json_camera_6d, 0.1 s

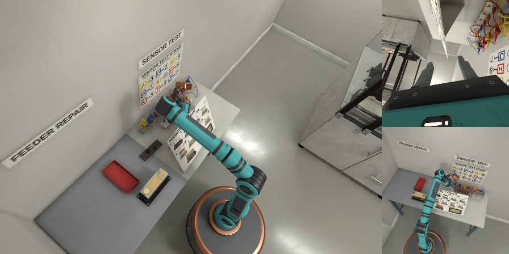R -17 -117 1253, 47 -8 88, -86 -24 44, 60. Camera 1339, 15 -51 -85
{"arm": {"position": [-0.017, -0.117, 1.253], "rotation": [-0.179, 0.967, 0.184, -0.863, -0.244, 0.442], "gripper": 0.060}}

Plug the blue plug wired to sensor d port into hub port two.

{"arm": {"position": [-0.016, -0.148, 1.214], "rotation": [-0.093, 0.962, 0.256, -0.915, -0.184, 0.358], "gripper": 0.060}}
